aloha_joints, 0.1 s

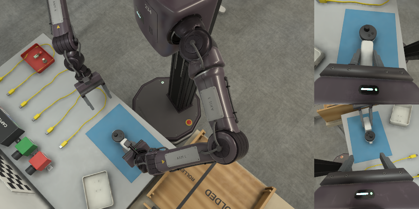R joints 80 33 -109 104 -33 6 -121, 406 55 993, -7 64 -77, 99 12 1, 80. L joints 60 75 -107 97 -23 21 -146, 394 271 890, 16 -62 -77, -97 -24 -1, 35. Torso joints 875. Base. Camera 411 541 2033, -19 -31 -93, -86 51 1
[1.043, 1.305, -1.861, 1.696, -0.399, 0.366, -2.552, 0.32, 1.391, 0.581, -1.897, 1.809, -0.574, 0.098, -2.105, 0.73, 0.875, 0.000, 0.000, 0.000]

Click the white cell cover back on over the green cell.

[1.044, 1.308, -1.860, 1.699, -0.400, 0.368, -2.551, 0.01, 1.390, 0.580, -1.897, 1.806, -0.574, 0.100, -2.105, 0.73, 0.875, 0.000, 0.000, 0.000]
